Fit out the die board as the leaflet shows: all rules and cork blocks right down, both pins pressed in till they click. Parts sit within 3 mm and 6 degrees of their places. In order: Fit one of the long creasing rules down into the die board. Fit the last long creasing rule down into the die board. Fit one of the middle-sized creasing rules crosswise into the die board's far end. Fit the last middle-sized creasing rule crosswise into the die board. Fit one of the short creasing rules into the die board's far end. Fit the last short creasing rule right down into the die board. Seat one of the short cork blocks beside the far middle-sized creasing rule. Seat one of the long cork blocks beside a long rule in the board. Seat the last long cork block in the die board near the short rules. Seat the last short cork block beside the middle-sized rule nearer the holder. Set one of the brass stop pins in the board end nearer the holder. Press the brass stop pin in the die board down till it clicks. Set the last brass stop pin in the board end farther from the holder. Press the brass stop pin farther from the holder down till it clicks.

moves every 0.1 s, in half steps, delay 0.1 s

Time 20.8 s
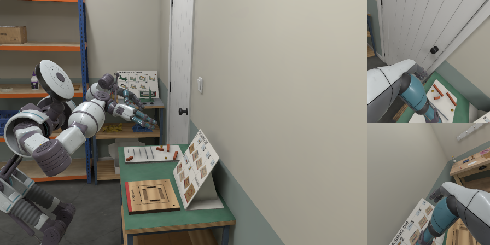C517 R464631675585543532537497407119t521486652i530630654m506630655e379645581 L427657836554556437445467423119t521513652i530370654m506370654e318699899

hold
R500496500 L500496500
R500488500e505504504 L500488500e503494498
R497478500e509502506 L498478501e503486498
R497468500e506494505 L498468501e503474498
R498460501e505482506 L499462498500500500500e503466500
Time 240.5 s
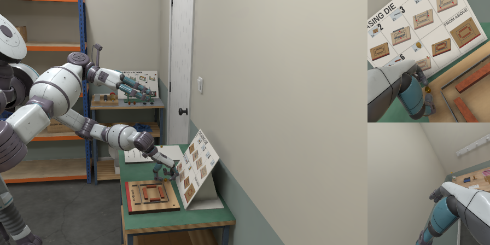C517 R466573581585543532537497407119t521486652i530630654m506630655e375599492 L486724696500600500401500485014t524467633i526417634m509446587e366675761

L499480498e506488508
L498480501
L497484500501500502500m500500501
L497492500
L499496498
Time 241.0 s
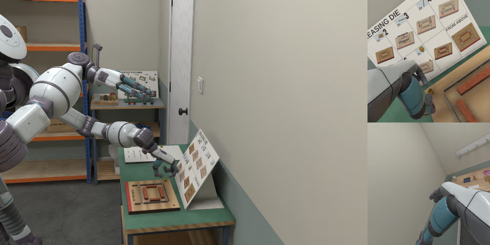C517 R466573581585543532537497407119t521486652i530630654m506630655e375599492 L486719696500600500401500485013t524466633i526418635m509446592e367673762

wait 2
Lt500499500i500501500
L500502500t500496500i500505500
L500504500
Li500505500
L500504500t500498500i500505500
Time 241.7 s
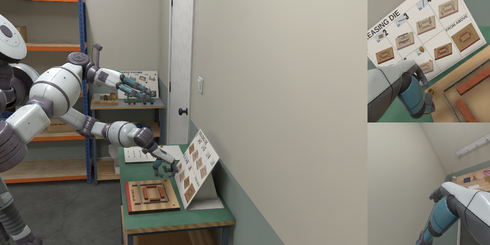C517 R466573581585543532537497407119t521486652i530630654m506630655e375599492 L485719696500600500401500485008t524463633i526422635m509446592e368673762

L500504500i501505500
Lt500498500i501505500
L500506500t500497500i501505500
L500508500t500496500i500505500
L500510500t500496500i500505500
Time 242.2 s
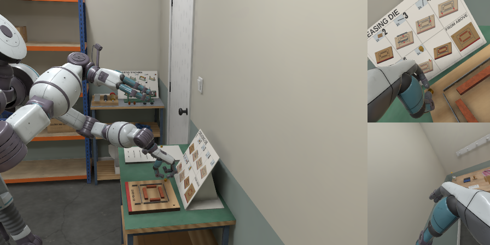C517 R466573581585543532537497407119t521486652i530630654m506630655e375599492 L486719696500600500401500485001t524459633i527429635m509446592e367673762

L500508500t500496500i500504500
L500510500t500496500
L498512501t500496500
L498516501t500496500
L498520501t500496500
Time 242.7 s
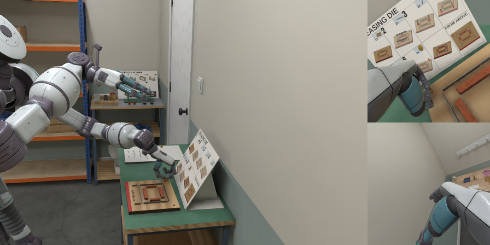C517 R466573580585543532537497407119t521486652i530630654m506630655e375599492 L486721696500600500401500485000t524454633i528434635m509446592e367673762

L500522500t500497501
L498522501t500497501
L500520500t501499499i500501500
L500522500t501494497i501506497m500500497
L500526500t502489494i502511495m500501496
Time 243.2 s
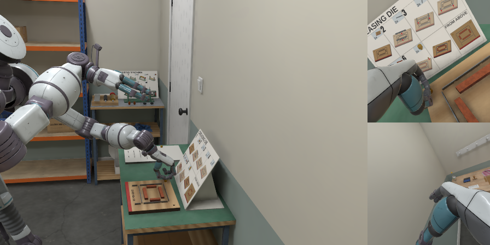C517 R465573581585543532537497407119t521486652i530630654m506630655e375599492 L485722696501600500401500485000t524451633i528435634m509446592e367674761

L499526498t502488495i502511495m500500496
R506502501 L503502500500500500500m500500496
L502502499501500502500m500500496
L502504499m500500496
Lm500500496
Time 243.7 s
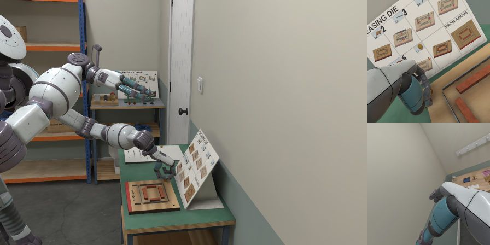C517 R466574581585543532537497407119t521486652i530630654m506630655e375599492 L486722696500600500401500485000t524450632i530437633m509446585e367674761

Li501510495m500500496
Lm500500496
L500504500m500499497
L500498500t502493495i501505496m500500501
L498488501t501504499i499493500m500500503
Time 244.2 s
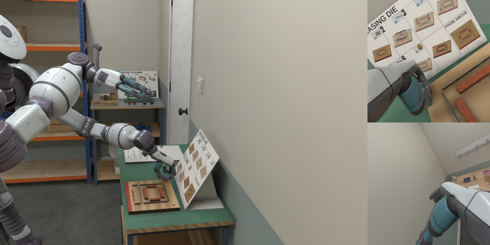C517 R466573580585543532537497407119t521486652i530630654m506630655e375599492 L486722696500600500401500485000t523450632i528436634m509446580e367674761

L496476515t501514502i498483501m500500507
L495470534t501515502i498483502m500500506
L493474555m500500508
L491480572m500500507
L490484587
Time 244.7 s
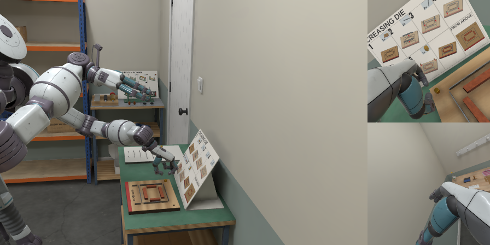C517 R466573580585543532537497407119t521486652i530630654m506630655e375599492 L485716702500600500401501485011t524464633i526419635m509446588e365671766

L489484600e464460559
L488486608
L488486611
L486490610
L488492611
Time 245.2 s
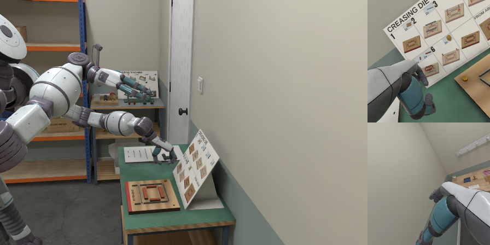C517 R466573581585543532537497407119t521486652i530630654m506630655e375599492 L482712727500600500401500485013t525466633i526418635m509446593e355662780

L488494611
L488494611e462454543
L488494611
L488496611
L486500610
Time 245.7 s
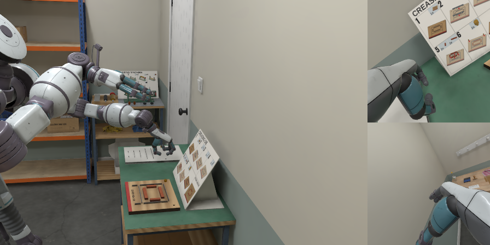C517 R466573581585543532537497407119t521486652i530630654m506630655e375599492 L479710759500600500401500486013t525466633i526418635m509446593e343649793

L488498611500500500500
R500500500 L488498611
L485502611
L488502611
L488504611
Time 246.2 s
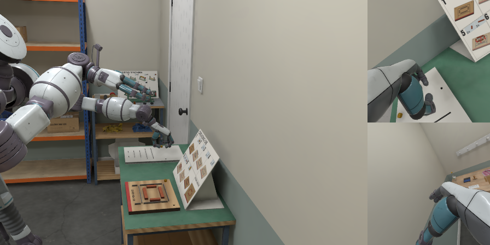C517 R466573581585543532537497407119t521486652i530630654m506630655e375599492 L476710784500600500401500486013t525466633i526418635m509446593e338643798

L486506610
L486508610e494482509
L487508604
L490510594
L492514580
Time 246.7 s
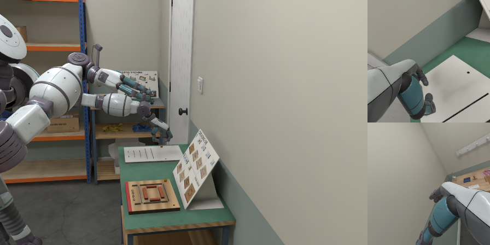C517 R466573581585543532537497407119t521486652i530630654m506630655e375599492 L473711813500600500401500486013t525466633i526418635m509446593e336638801

L494518569
L495524551
L495528534
L496528515
L498522504
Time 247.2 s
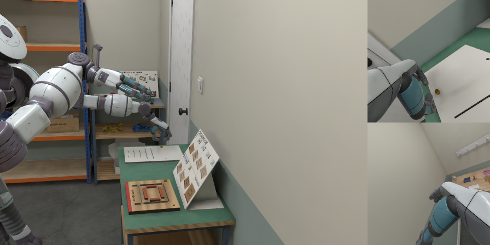C517 R466573581585543532537497407119t521486652i530630654m506630655e375599492 L472716828500600499401500486013t525466633i526418635m509446593e338641799

L500514500
hold
hold
hold
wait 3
L501502492
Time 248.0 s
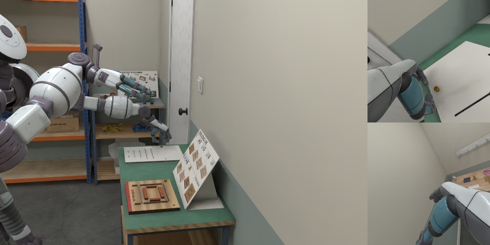C517 R466573581585543532537497407119t521486652i530630654m506630655e375599492 L471720829500600500401500486013t525466633i526418635m509446593e339643798

L503506483
L504514475
L504518475
L503520483
L502516496
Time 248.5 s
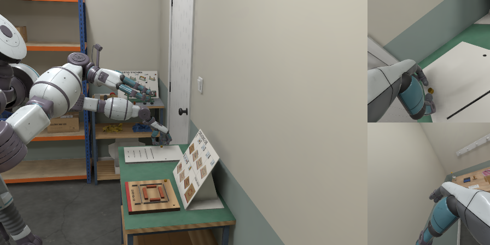C517 R466573581585543532537497407119t521486652i530630654m506630655e375599492 L472722824500600500401500486013t525466633i526418635m509446593e338644798

L500514500
L500510500
L500506500
L500504500
hold
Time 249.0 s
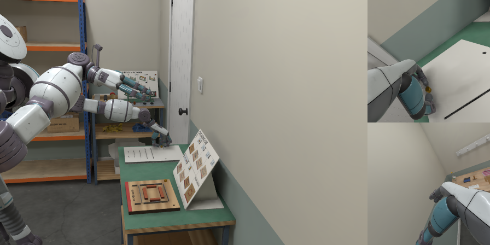C517 R466573581585543532537497407119t521486652i530630654m506630655e375599492 L472725824500600500401500486013t525466633i526418635m509446593e339645797

hold
Lt500498500i500502500
Lt499495500i500505500
hold
Lt500497500i501505501
Li500505501
Lt500499500i500505500
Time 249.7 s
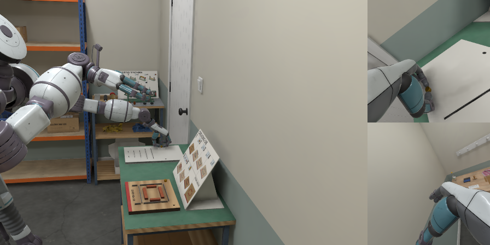C517 R466573581585543532537497407119t521486652i530630654m506630655e375599492 L472725824500600500401500486005t524461633i527424635m509446593e339645797

Lt500497500i501505500
Lt500496500i500500499
Lt500500499i500501499
Lt500498498i500504498m500500498
Lt501496497i501507497m500501496
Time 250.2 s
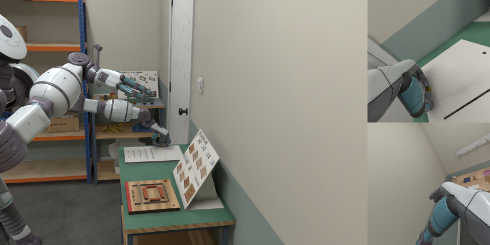C517 R466573581585543532537497407119t521486652i530630654m506630655e375599492 L472725824500600500401500486003t524459633i527426635m509446593e339645797

Lt501494497i501507497
Lt501494498i501507498m500500496
Lm500500496
Lm500500496
Li501507497m500500496
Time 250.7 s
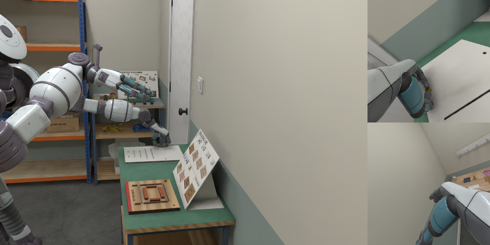C517 R466573581585543532537497407119t521486652i530630654m506630655e375599492 L472725824500600500401500486001t524459633i527428635m509447586e339645797

Lm500500496
L499500498
L499490498m500500497
L499478498
L500464493m500499498
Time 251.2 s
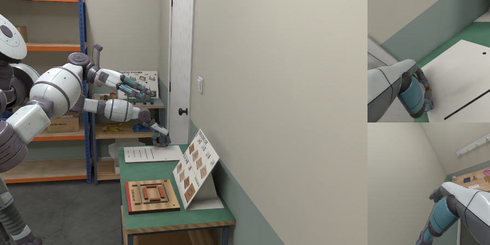C517 R466574581584543532537497407119t521486652i530630654m506630655e375599492 L472724824500600500401500486001t524459633i527428635m509446581e339645797

L500458480500502500500
L505462456500506500500m500498499e493478510
L512470432500510500500e496484508
L516480411500514500500e500494503
L517484398500516500500
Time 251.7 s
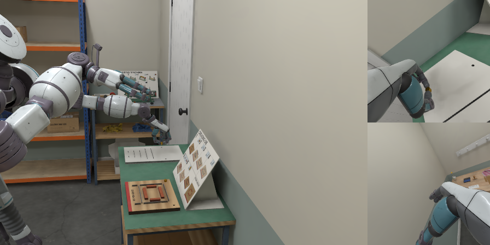C517 R466574581584543532537497407119t521486652i530630654m506630655e375599492 L474715811500600501400500492002t524459633i527428635m509444579e337641799

L517482393498518501500
L518484390498518501500
L517490388498518501500
L517492388500518500500
L518492390499518498500
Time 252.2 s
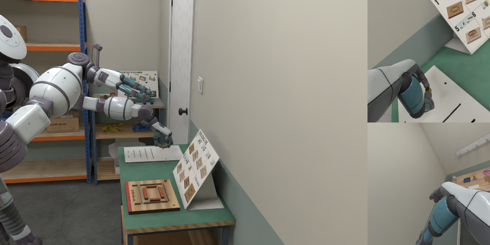C517 R466573581585543532537497407119t521486652i530630654m506630655e375599492 L478712785500600501400500506002t524459633i527428635m509444579e339643798

L518492390497518500500
L517492388498518501500e532518479
L517492388498518501500e535518477
L518492390498518501500e535522474
L517498388498518501500e539526471
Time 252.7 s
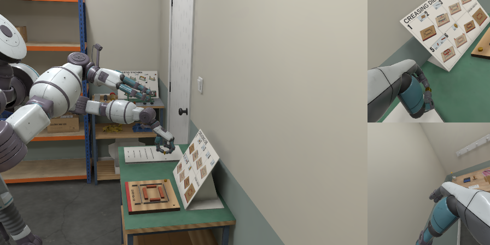C517 R466573581585543532537497407119t521486652i530630654m506630655e375599492 L482710754500600500403500523002t524459633i527428635m509444579e348649791

L518496390500518500500
L517494388500520500500
L518494390499518498500
L517496388499518498500
L517498388500518500500
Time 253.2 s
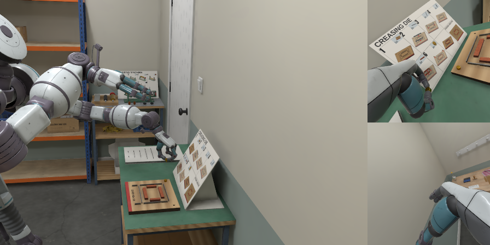C517 R466573581585543532537497407119t521486652i530630654m506630655e375599492 L486709728500600500407500537002t524459633i527428635m509444579e357655784

L517498388498518501500
L518498390500518500500
L518500390500518500500
L518498390500518500500e552512446
L517500388500518500500
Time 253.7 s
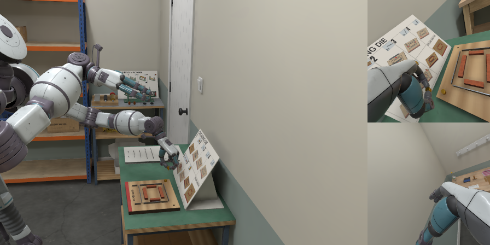C517 R466573581585543532537497407119t521486652i530630654m506630655e376599492 L490709699500600500415500552002t524459633i527428635m509444579e369661771

L518500390499518498500
L517504388499518498500
L517502388500518500500
L517504388500518500500
L518504390500518500500
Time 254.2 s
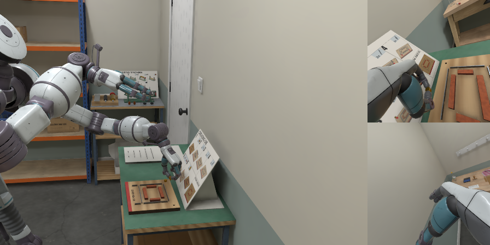C517 R466573581585543532537497407119t521486652i530630654m506630655e375599492 L494709670500600500424500565002t524459633i527428635m509444579e382664755

L516508391500518500500
L517506398499516498500e543498431
L514510408499514498500
L513510420499512498500
L509516431499512498500
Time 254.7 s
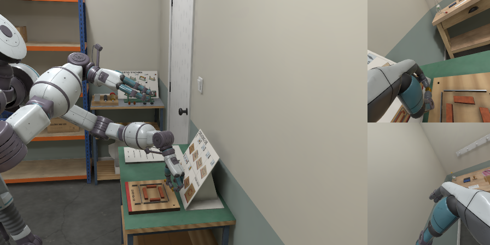C517 R466573580585543532537497407119t521486652i530630654m506630655e375599492 L499712642500600500435500576002t524459633i527428635m509444579e395665733

L508520450
L506524468500504500500
L502524486
L499520496
hold
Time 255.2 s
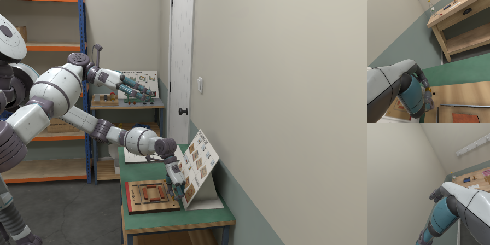C517 R466573580585543532537497407119t521486652i530630654m506630655e375599492 L499717634499600500438500579002t524459633i527428635m509444579e397666726

L501504502
hold
hold
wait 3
L500502500
L502506499
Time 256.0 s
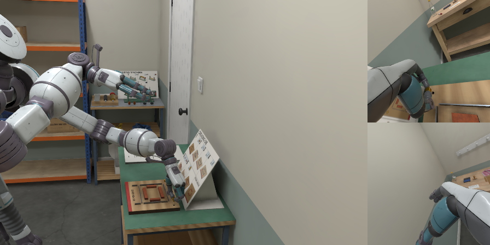C517 R466573581585543532537497407119t521486652i530630654m506630655e375599492 L500718635500600500438500579002t524459633i527428635m509444579e397667726

L502510496
L502512496
L500512497
L500512500
L500510500
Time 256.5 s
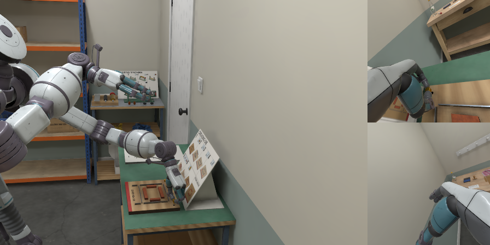C517 R466573581585543532537497407119t521486652i530630654m506630655e375599492 L500720634500600499438500579002t524459633i527428635m509444579e397668724

L500510500
L500508500
L500508500
L500506500
L500508500
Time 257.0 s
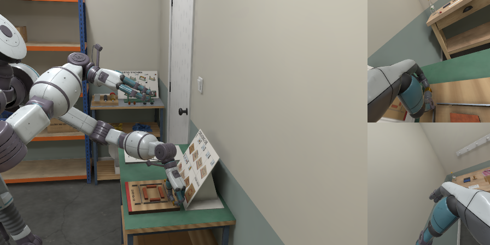C517 R466573581585543532537497407119t521486652i530630654m506630655e375599492 L500723634500600500438500579002t524459633i527428635m509444579e396668724

L500510500
L500512500
L500514500
L500516500
L500516500
